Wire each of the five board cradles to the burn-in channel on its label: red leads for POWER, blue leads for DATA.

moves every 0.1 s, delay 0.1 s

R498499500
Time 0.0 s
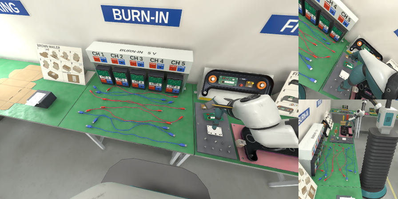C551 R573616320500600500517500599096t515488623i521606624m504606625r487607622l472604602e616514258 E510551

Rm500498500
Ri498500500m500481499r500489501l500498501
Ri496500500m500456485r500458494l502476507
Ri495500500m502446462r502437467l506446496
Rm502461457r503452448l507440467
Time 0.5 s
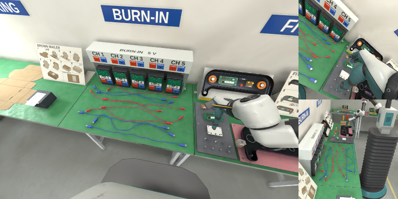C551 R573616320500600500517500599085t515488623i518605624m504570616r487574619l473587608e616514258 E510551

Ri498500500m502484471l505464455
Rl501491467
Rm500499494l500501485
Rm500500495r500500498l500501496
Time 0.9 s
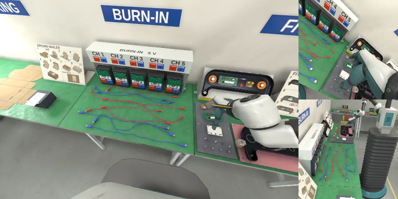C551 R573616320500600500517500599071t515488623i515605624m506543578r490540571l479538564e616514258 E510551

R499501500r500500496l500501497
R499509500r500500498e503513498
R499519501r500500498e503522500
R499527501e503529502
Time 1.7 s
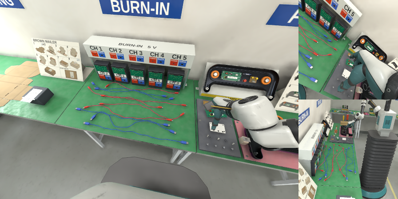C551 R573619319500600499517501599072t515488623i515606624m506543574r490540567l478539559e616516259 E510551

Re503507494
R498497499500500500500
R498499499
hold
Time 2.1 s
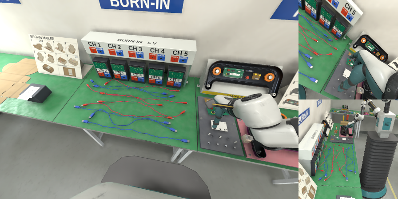C552 R573617319500600499517501599072t515488623i515606624m506543574r490540567l478539559e616514257 E510551

hold
E491500
E469499
E436497
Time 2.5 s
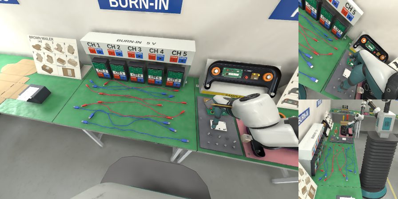C552 R570617321500600499513501599072t515488623i515606624m506543574r490540567l478539559e615514261 E508551

E403496
E376495
E362495
E360494
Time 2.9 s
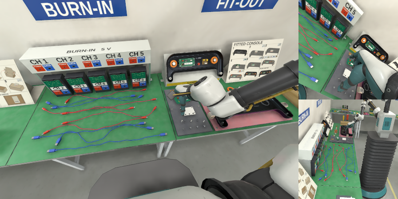C551 R523617341500600499468501595072t515488623i515606624m506543574r490540567l478539559e590514307 E481550

E373495
E398496
E433497
hold
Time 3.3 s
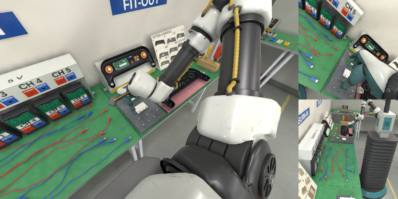C549 R472618337501600499428501569072t515488623i515606624m506543574r490540567l478539559e546515338 E454549

hold
hold
hold
hold
hold
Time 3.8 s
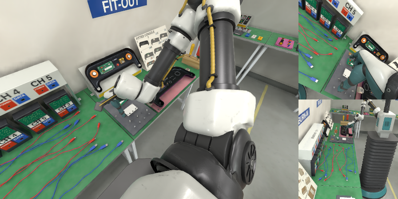C549 R466618335501600499424501565072t515488623i515606624m506543574r490540567l478539559e541515340 E451549

hold
B501502502
B503508505
B506515510
B508523515
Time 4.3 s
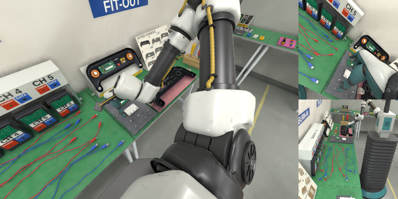C549 R466618334500600499424501565072t515488623i515606624m506543574r490540567l478539559e539514339 E451549

B511531521
B513537525
B515543529
B516549533
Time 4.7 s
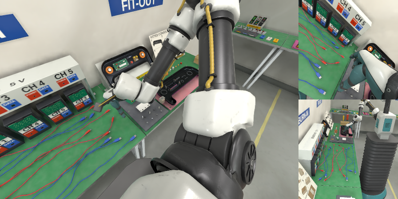C549 R466618334501600499424501565072t515488623i515606624m506543574r490540567l478539559e540514339 E451549

B518554537
B520558540
B521562542
B521565544
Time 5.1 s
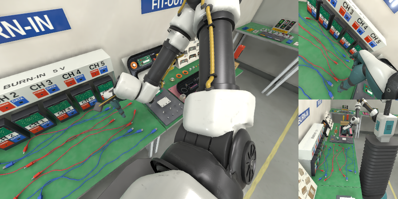C549 R466618334501600499424501565072t515488623i515606624m506543574r490540567l478539559e540514339 E451549

B522568546
B523569547
B523569546
B523569546
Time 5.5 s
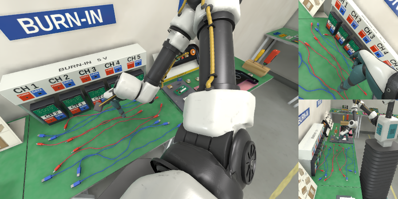C549 R466618335501600499424501565072t515488623i515606624m506543574r490540567l478539559e541515339 E451549

B522567546
B521565545
B521563543
B520559540
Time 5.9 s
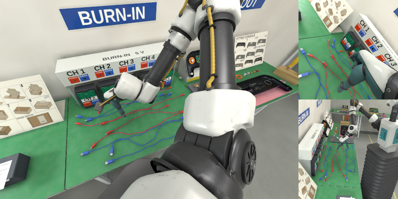C549 R467618335501600499424501565072t515488623i515606624m506543574r490540567l478539559e542515340 E451549

B518554537
B517550534
B515544529
B513538525
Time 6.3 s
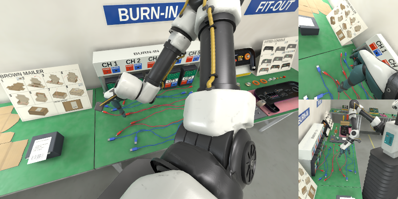C549 R467618335501600499424501565072t515488623i515606624m506543574r490540567l478539559e543515340 E451549

B511531521
B509524517
B506518512
B503510507
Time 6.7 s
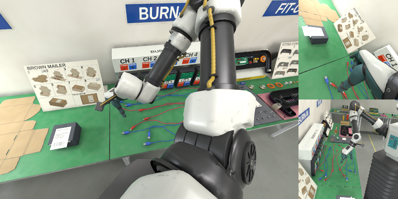C549 R467618335501600499424501565072t515488623i515606624m506543574r490540567l478539559e543516341 E451549

hold
hold
hold
hold
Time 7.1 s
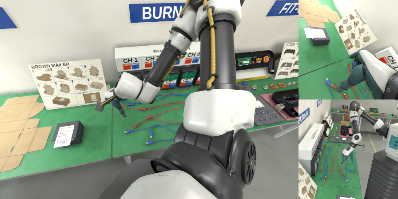C549 R466618335501600499424501566072t515488623i515606624m506543574r490540567l478539559e541515340 E451549

hold
hold
hold
R500498501500501501500
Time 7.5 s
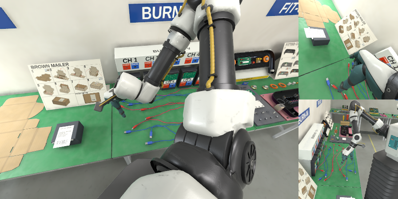C549 R466618335501600499424501565072t515488623i515606624m506543574r490540567l478539559e541515340 E451549

R500497503501501502500
R499496505502501503500
R499495506503502503500
R498494508503503504500
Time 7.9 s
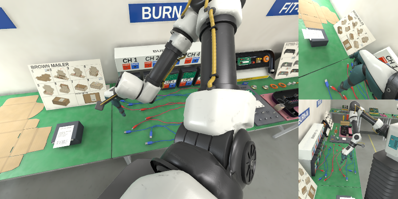C549 R466617337498600501426498567072t515488623i515606624m506543574r490540567l478539559e544517341 E451549

R498493510503503505500
R499493512504503506500
R501492514505504507500
R502490516506505508500
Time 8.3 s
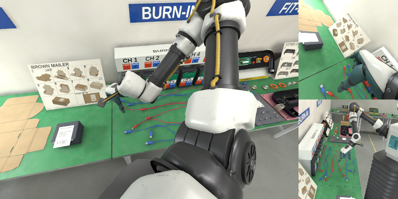C549 R466615342490599506429488570072t515488623i515606624m506543574r490540567l478539559e551522342 E451549

R502489518506506508500
R503489519506507508500
R505489520507508509500
R508488522507510510500
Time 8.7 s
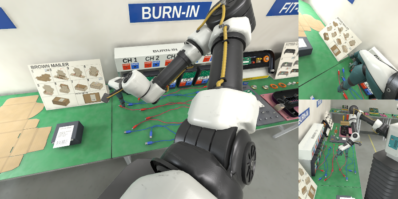C549 R467611351480597516438475574072t515488623i515606624m506543574r490540567l478539559e561531342 E451549

R511488523508511510500
R514488524508512510500
R517489524508513510500
R520490524508514510500
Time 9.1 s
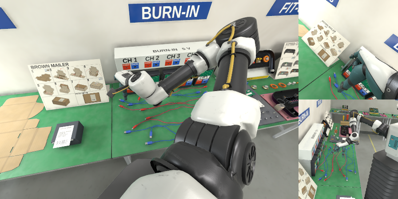C549 R472606361470591530455459580072t515488623i515606624m506543574r490540567l478539559e572545339 E451549

R523491523509515510500
R526492521509516510500
R529493519508518510500
R532496517507519509500
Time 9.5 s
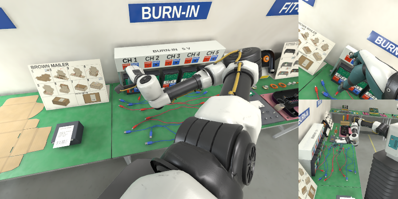C549 R482603371467582547480446581072t515488623i515606624m506543574r490540567l478539559e582562333 E451549

R535498515507520508500
R538501512507521508500
R539503508506521507500e513551467
R540506504505522507500e509552464
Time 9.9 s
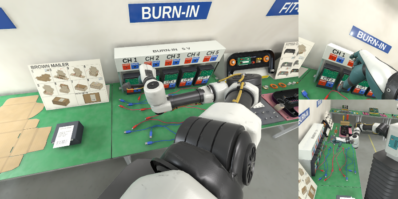C549 R498603377473574562509438578072t515488623i515606624m506543574r490540567l478539559e588580322 E451549

R541508500504522506500e505551464
R541511496504523506500e501545463
R539512492503523506500
R536515489502523507500
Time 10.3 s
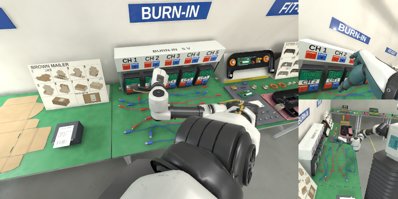C549 R515607376487569572537436568072t515488623i515606624m506543574r490540567l478539559e589599307 E451549

R532516488500522507500
R527517488499521508500
R521518488498520510500
R514520489498519512500
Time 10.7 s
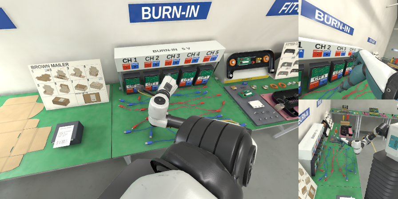C549 R528614372500569573562443554072t515488623i515606624m506543574r490540567l478539559e583613294 E451549

R507521490497517514500
R500521491497516515500
R494520493497514516500
R488519494497513516500
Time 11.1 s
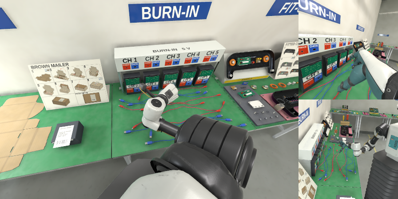C549 R529623368502572570583460539072t515488623i515606624m506543574r490540567l478539559e571625286 E451549

R485517495496511516500
R482516495496510515500
R480514496497508514500
R479513497497507513500
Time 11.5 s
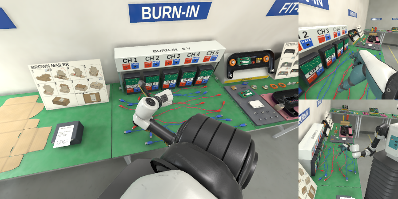C549 R523630366496575566594480528072t515488623i515606624m506543574r490540567l478539559e556633281 E451549

R480510497497506512500
R482508497497505510500
R484506497498504508500
R486504497498503507500
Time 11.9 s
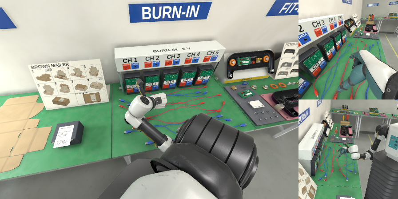C549 R516634365490576564597494522072t515488623i515606624m506543574r490540567l478539559e546636280 E451549

R489502498498502505500
R493501498499501503500
R496500499500501501500
hold
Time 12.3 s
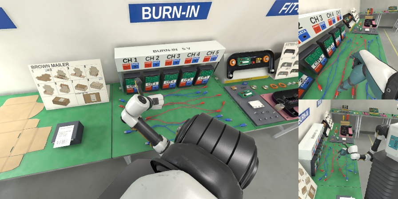C549 R513635365488577563598500519072t515488623i515606624m506543574r490540567l478539559e542636279 E451549

hold
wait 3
R499497498
hold
hold
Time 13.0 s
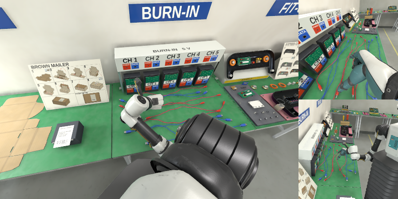C549 R513635365488577563598500519072t515488623i515606624m506543574r490540567l478539559e541636279 E451549

hold
R497501502t500505501i500495501
R495504506t500512502i500489502
R491507509t500514501i500486501
R489508511t500512500i500487500
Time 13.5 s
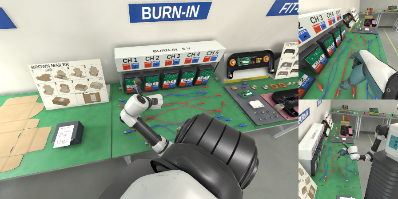C549 R511636366488577563598500519058t515496625i515597625m506543574r490540567l478539559e540636280 E451549

R485509512t500510500i500489500
R483508513t500512500i500488500
R482509514t500512500i500488500
R483510514t500510500i500488500
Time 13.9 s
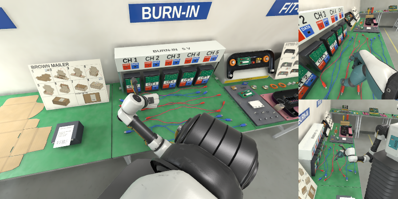C549 R506640371488577563598500519035t515512625i515580626m506543574r490540567l478539559e534636283 E451549

R485512515t500509500i500488500
R488512515500500501500t500509500i500495500
R490513515t500509500i500494500
R491514515t500503499i500494499r500500499
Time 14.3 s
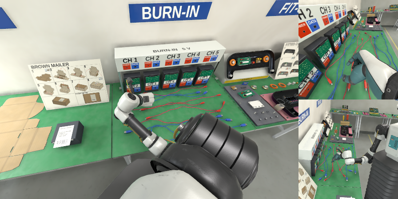C549 R500645378488577563598500519018t515523625i515569626m506543574r490540567l478539559e529636286 E451549

R492514516t500504500i500497500
R492514516t500506499i500495499
R493514515t500502500i500501500
R493516515
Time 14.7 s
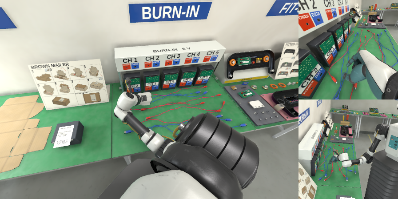C549 R497651384488577563598500519008t515530624i516563625m506543574r490540566l478539559e527635290 E451549

R494515516
R495515516i499501500
R495513514
R496512512
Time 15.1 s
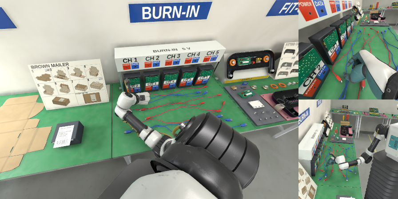C549 R495658391488577563598500519011t515529624i515565625m506543574r490540566l478539559e524633294 E451549

R497508509
R498505506
R499502502
hold
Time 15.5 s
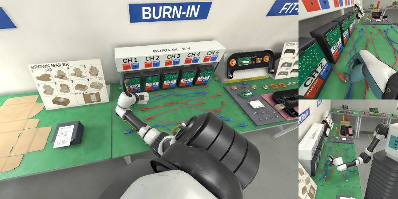C549 R494662394488577563598500519011t515529624i515565625m506543574r490540566l478539559e522632296 E451549

hold
hold
hold
R499501503
R499504506
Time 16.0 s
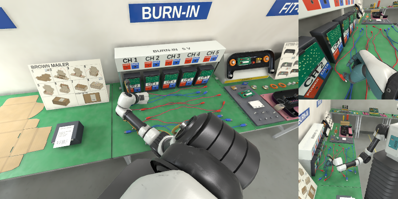C549 R494662395487577563598500519011t515529624i515565625m506543574r490540566l478539559e522632296 E451549

R498507509
R498510509
R498510507
R499509504
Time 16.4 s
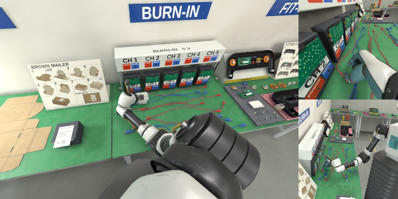C549 R493667399488577563598500519011t515528624i515565625m506543574r490540566l478539559e520631298 E451549

R500507501
R500505500
R500502499500499500500
hold
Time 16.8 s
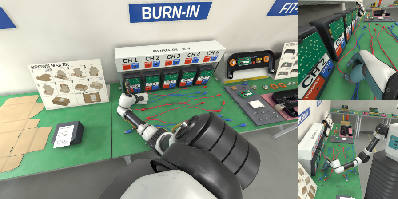C549 R493669399487576563598500519010t517529624i515565625m506543574r490540566l478539559e520631299 E451549

R500500499t498499500
Rt497499500
hold
R500500498t497499500
R501500495t496499500
R501500492
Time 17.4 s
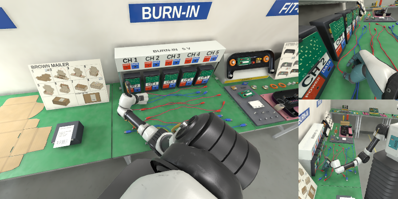C549 R493669399487576563598501520010t517529624i515565625m506543574r490540566l478539559e520631299 E451549

R502500488
R503500485
R504500482t495498500
R504500480
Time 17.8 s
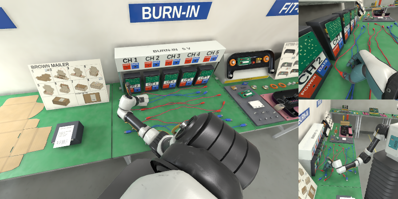C549 R494669394487576563598501520010t516529624i515565625m506543574r490540566l478539559e522633295 E451549

R504500479
R503499480t500500501
R503498481t502501500
R503498481t503501500
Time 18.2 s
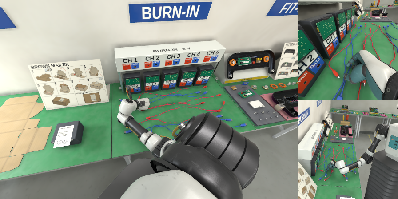C549 R495669387487577563598500520011t513528625i515565625m506543574r490540566l478539559e525635289 E451549

R504499481
R504499481
R503499482
R502498484
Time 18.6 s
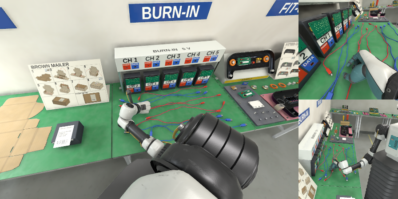C549 R497669380487577563598500520011t515528624i515565625m506543574r490540566l478539559e528636283 E451549

R502498487
R502499491
hold
hold
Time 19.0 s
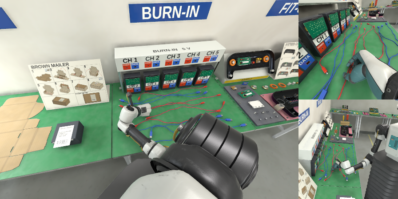C549 R498669376487577563598500520011t515528624i515565625m506543574r490540566l478539559e529637280 E451549

hold
R499496500
R499493499
R499493499500498500500
R500496499500495500500
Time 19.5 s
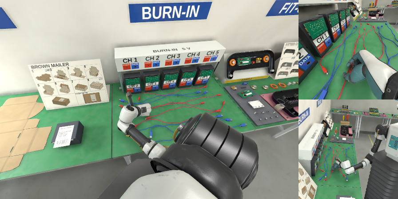C549 R498668376487577563598500520011t515528624i515565625m506543574r490540566l478539559e529637279 E451549

R501497500500490500500
R501498501500485500500
R501497501500479500500
R501497501501475500500
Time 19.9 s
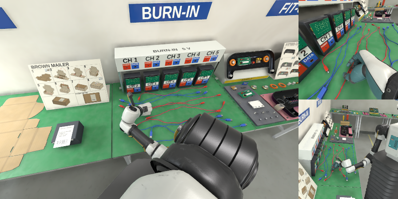C549 R497668377477577560594500535011t515528624i515565625m506543574r490540566l478539559e537637278 E451549

R501497501501473500500
R501497502500472500500
R501497502500472500500
R500497502500472500500
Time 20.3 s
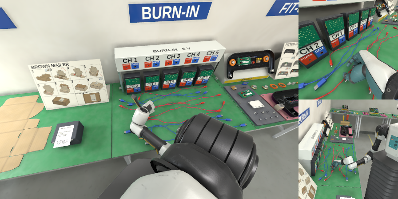C549 R497667377457577548575500567011t515528624i515565625m506543574r490540566l478539559e554634278 E451549

R500498502500473500500
R499497503500473500500
R500497503500472500500
R499497503500472500500
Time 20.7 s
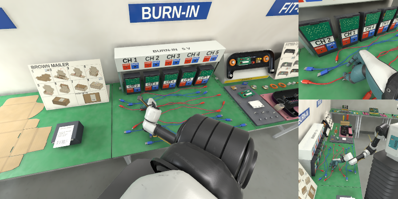C549 R496667377443577529545500589011t515528624i515565625m506543574r490540566l478539559e571625285 E451549

R500498503500472500500
R499498503500472500500
R499498503500472500500
R498498504500473500500
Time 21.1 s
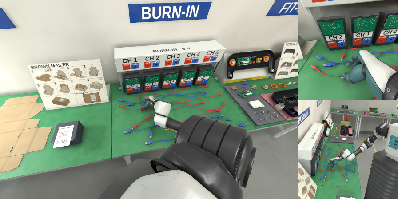C549 R496666378436577504507500600011t515528624i515565625m506543574r490540566l478539559e582613297 E451549

R498498504500477500500
R498497503500480500500
R498498502500482500500
R498498501500483500500
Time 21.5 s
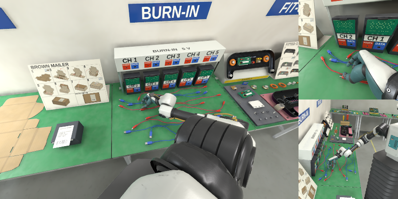C549 R496666378438577485477500597011t515528624i515565625m506543574r490540566l478539559e585605307 E451549

R498498501500483500500
R498498501500483500500
R498498501500481499500
R497498501500479499500
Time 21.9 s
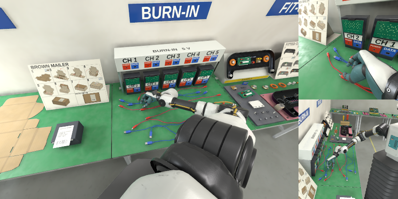C549 R495666379442577471455500589011t515528624i515565625m506543574r490540566l478539559e583599315 E451549

R496497501500477500500
R495497502500474501500
R495497502500473500500
R495497502500472500500
